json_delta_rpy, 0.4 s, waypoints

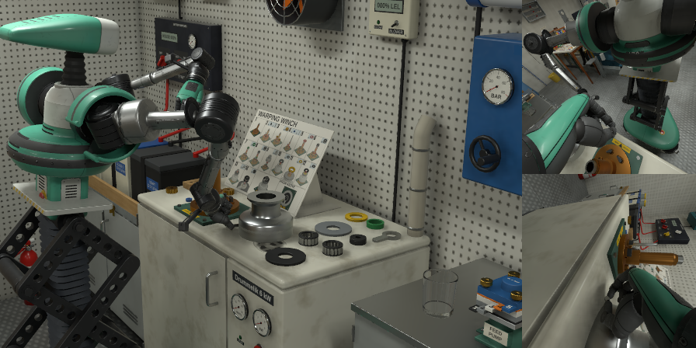R 422 -183 826, 70 -12 -70, 17 99 0, 0, tips 18 35 106, 19 55 108, 7 44 64, -10 42 57, -22 41 52. L 374 43 1107, -20 17 -96, 64 77 0, 0, tips 15 -40 124, 17 -52 126, 6 -44 69, -10 -41 61, -22 -40 55. Base. Camera -666 -1875 1595, 55 78 -29, 82 -58 0

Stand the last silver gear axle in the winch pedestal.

{"right": {"position": {"x": 10.6, "y": 15.0, "z": 22.6}, "rotation": {"roll": 4.9, "pitch": 10.2, "yaw": -5.0}, "thumb": {"thumb_x": -0.1, "thumb_y": 3.3, "thumb_z": -1.9}, "index": {"index_x": 0.6, "index_y": -3.7, "index_z": -1.9}, "middle": {"middle_x": 0.0, "middle_y": 0.0, "middle_z": 0.1}, "ring": {"ring_x": -0.6, "ring_y": 0.7, "ring_z": -0.6}, "little": {"little_x": 0.5, "little_y": 0.5, "little_z": -0.6}}, "left": {"position": {"x": -0.2, "y": -0.1, "z": 0.0}, "thumb": {"thumb_x": 0.0, "thumb_y": -3.5, "thumb_z": -1.0}, "index": {"index_x": -0.1, "index_y": 4.0, "index_z": -1.2}, "middle": {"middle_x": 0.0, "middle_y": 0.0, "middle_z": 0.6}, "ring": {"ring_x": -0.1, "ring_y": -0.1, "ring_z": 0.3}, "little": {"little_x": 0.4, "little_y": 0.5, "little_z": 0.6}}}
